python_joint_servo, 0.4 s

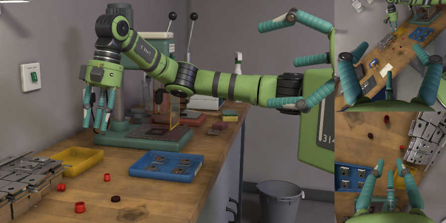R joints 93 51 -60 76 -98 106 -71, 564 -344 1040, 24 9 -97, 97 6 25, 33. L joints 60 40 -8 116 -75 76 -7, 441 102 1207, 29 -94 -20, -96 -29 0, 102. Torso joints 637. Camera 819 495 1251, -46 -86 -21, -88 47 0
right.servo_j([1.615, 0.895, -1.047, 1.329, -1.703, 1.857, -1.238])
right.gripper.move(0.033)
left.servo_j([1.041, 0.699, -0.135, 2.020, -1.302, 1.329, -0.119])
left.gripper.move(0.102)
torso.move(0.637)

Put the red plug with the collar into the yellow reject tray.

right.servo_j([1.563, 0.763, -1.173, 1.151, -1.878, 1.718, -1.567])
